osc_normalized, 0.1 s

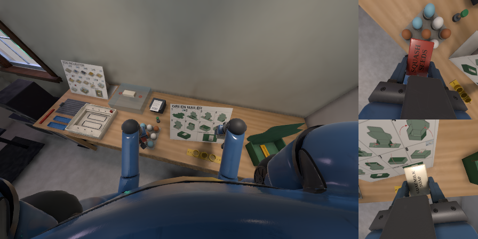R 369 -311 238, 30 -9 -95, -30 -95 0, 52. L 435 184 191, 19 5 -98, 26 -97 0, 55. Base. Camera 99 -11 902, 52 -8 -85, -15 -99 0

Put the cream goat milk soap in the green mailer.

[0.001, -0.002, -0.001, 0.000, 0.000, 0.000, 0.05, 0.000, 0.000, 0.000, 0.000, 0.000, 0.000, -0.08, -0.058, -0.120, -0.018]
